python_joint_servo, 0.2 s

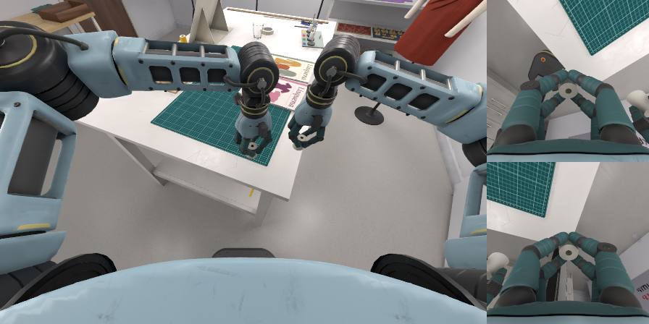R joints 92 49 -84 110 -87 97 -23, 443 -172 185, 0 0 -100, -9 -100 0, 0, tips 19 -6 130, 19 8 131, -19 10 130, -19 -7 130. L joints 107 13 -100 96 -74 82 20, 412 -24 185, 0 -1 -100, 48 -87 1, 0, tips 19 7 131, 19 -7 131, -19 -9 130, -19 10 131. Torso joints 722. Base. Head 0 57. Camera 123 1 559, 54 0 -84, 0 -100 0
right.servo_j([1.600, 0.853, -1.462, 1.923, -1.510, 1.685, -0.407])
right.gripper.move(0.000)
right.move_thumb(0.019, -0.006, 0.130)
right.move_index(0.019, 0.008, 0.131)
right.move_middle(-0.019, 0.010, 0.130)
right.move_ring(-0.019, -0.007, 0.130)
left.servo_j([1.872, 0.231, -1.741, 1.681, -1.292, 1.434, 0.342])
left.gripper.move(0.000)
left.move_thumb(0.019, 0.007, 0.131)
left.move_index(0.019, -0.007, 0.131)
left.move_middle(-0.019, -0.009, 0.130)
left.move_ring(-0.019, 0.010, 0.131)
torso.move(0.722)
base.move(0.000, 0.000, 0.000)
head.move(0.001, 1.000)

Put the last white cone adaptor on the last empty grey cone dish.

right.servo_j([1.599, 0.853, -1.462, 1.921, -1.511, 1.684, -0.409])
right.move_thumb(0.019, -0.002, 0.128)
right.move_index(0.019, 0.001, 0.128)
right.move_middle(-0.019, 0.004, 0.128)
right.move_ring(-0.019, -0.001, 0.127)
left.servo_j([1.872, 0.230, -1.741, 1.678, -1.291, 1.435, 0.341])
left.move_thumb(0.018, 0.003, 0.129)
left.move_index(0.019, -0.001, 0.128)
left.move_middle(-0.019, -0.005, 0.128)
left.move_ring(-0.019, 0.005, 0.129)
base.move(0.000, -0.051, 0.088)
